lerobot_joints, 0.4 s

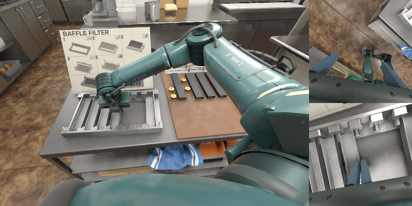R joints 91 23 -113 91 -111 71 102, 529 -113 27, 31 -15 -94, -44 -90 0, 5. L joints 100 70 -78 127 -74 105 -121, 337 277 239, 0 1 -100, 0 -100 -1, 110. Torso joints 413. Base. Head -30 46. Camera 99 -40 492, 60 -35 -72, -50 -87 0
{"right_j1.pos": 91.4, "right_j2.pos": 22.6, "right_j3.pos": -113.0, "right_j4.pos": 91.3, "right_j5.pos": -110.6, "right_j6.pos": 70.5, "right_j7.pos": 102.2, "right_grip.pos": 5, "left_j1.pos": 99.7, "left_j2.pos": 69.9, "left_j3.pos": -77.5, "left_j4.pos": 126.6, "left_j5.pos": -74.3, "left_j6.pos": 105.4, "left_j7.pos": -120.9, "left_grip.pos": 100, "t1.pos": 412.8, "forward.pos": 0.0, "left.pos": 0.0, "turn_left.pos": 0.0, "pan.pos": -30.1, "tilt.pos": 46.1}

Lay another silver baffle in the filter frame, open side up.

{"right_j1.pos": 95.6, "right_j2.pos": 25.3, "right_j3.pos": -110.7, "right_j4.pos": 95.2, "right_j5.pos": -107.4, "right_j6.pos": 74.2, "right_j7.pos": 100.9, "right_grip.pos": 14, "left_j1.pos": 99.8, "left_j2.pos": 69.9, "left_j3.pos": -77.5, "left_j4.pos": 126.6, "left_j5.pos": -74.2, "left_j6.pos": 105.5, "left_j7.pos": -120.9, "left_grip.pos": 100, "t1.pos": 412.9, "forward.pos": 0.0, "left.pos": 0.2, "turn_left.pos": 0.0, "pan.pos": -30.0, "tilt.pos": 46.0}
